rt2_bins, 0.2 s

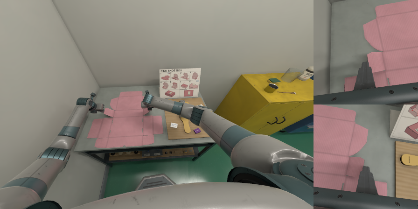R 716 -36 79, 42 -5 -91, -8 -100 2, 0. L 747 390 81, 42 -1 -91, -7 -100 -2, 0. Base. Head -8 50. Camera 130 -10 835, 63 -9 -77, -14 -99 0

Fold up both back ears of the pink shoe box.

0 130 148 130 135 128 128 254 127 108 130 121 129 128 254 128 128 128 128 128
